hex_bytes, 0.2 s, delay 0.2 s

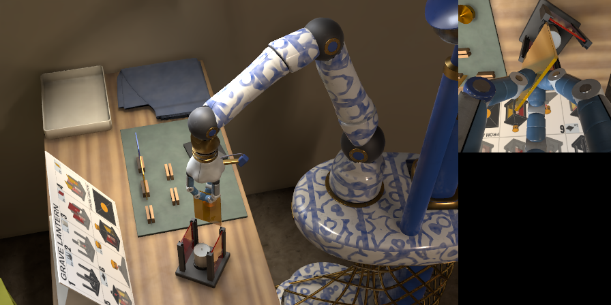R -65 1305 1094, -1 100 1, -37 1 -93, 0, tips 0 -7 146, 5 5 146, -5 5 145. Base. Camera 2384, -1 73 69, 100 1 0

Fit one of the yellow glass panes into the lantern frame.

7F18068388008007F0B02800800800800800800800800800800800800
